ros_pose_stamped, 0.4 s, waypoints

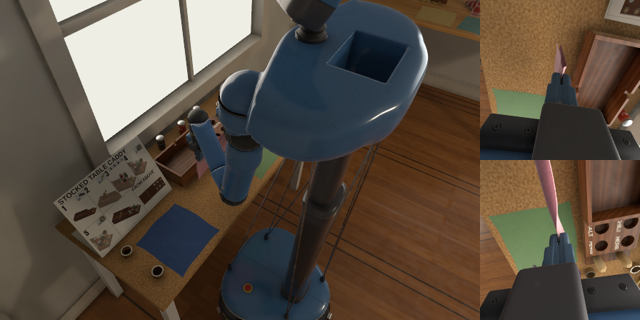R 421 -175 976, 6 0 -100, 100 0 6, 2. L 422 30 974, 6 0 -100, 100 -1 6, 2. Base. Camera -260 778 2050, 36 -57 -74, -84 -55 1
right_pose: {position: {x: 0.4209, y: -0.1752, z: 0.9755}, orientation: {x: 0.708, y: 0.705, z: 0.023, w: 0.022}}
right_gripper: {position: 0.0019}
left_pose: {position: {x: 0.4216, y: 0.0301, z: 0.9744}, orientation: {x: 0.710, y: 0.703, z: 0.022, w: 0.022}}
left_gripper: {position: 0.0019}
base: {forward: 0.0000, left: 0.0000, turn_left: 0.000}

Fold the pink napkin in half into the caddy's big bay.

right_pose: {position: {x: 0.4569, y: -0.1750, z: 0.9761}, orientation: {x: 0.708, y: 0.705, z: 0.023, w: 0.022}}
right_gripper: {position: 0.0000}
left_pose: {position: {x: 0.4581, y: 0.0303, z: 0.9759}, orientation: {x: 0.710, y: 0.704, z: 0.022, w: 0.021}}
left_gripper: {position: 0.0000}
base: {forward: 0.0000, left: 0.0001, turn_left: 0.001}
